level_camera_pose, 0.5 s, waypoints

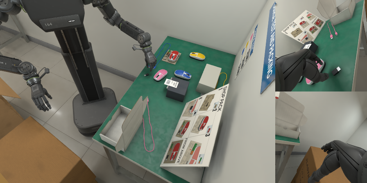R -473 738 519, 32 92 -21, 32 -32 -89, 81, tips 13 -10 103, 18 89 104, 3 90 105, -11 90 102, -24 88 86. L 71 812 854, 3 100 -5, -45 6 89, 18, tips 13 -18 105, 13 -61 106, 5 -37 62, -9 -33 56, -18 -33 50. Base. Camera 1676, -1 78 62, 100 1 0
R382684380532592479532468411081t500500500i500500500m500500500r500500500l500500500 L518703464503600495455506589018t500500500i500500500m500500500r500500500l500500500 B500500500

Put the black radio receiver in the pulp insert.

L513715462502600495455506589018m500501499
